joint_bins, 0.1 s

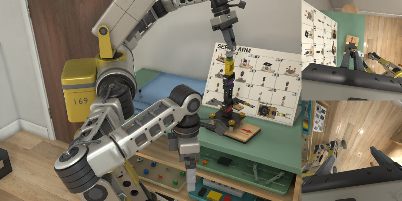R joints 97 110 -74 134 -76 108 -155, 219 -409 249, 0 0 -100, 0 -100 0, 110. L joints 119 47 -94 92 -69 84 0, 495 179 366, 25 -28 -93, -73 -68 0, 13. Torso joints 416. Base. Camera 94 -1193 876, 5 88 -46, 99 -9 -6

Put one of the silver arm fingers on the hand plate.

128 128 128 128 128 128 128 255 127 129 128 130 127 126 128 0 128 128 128 128
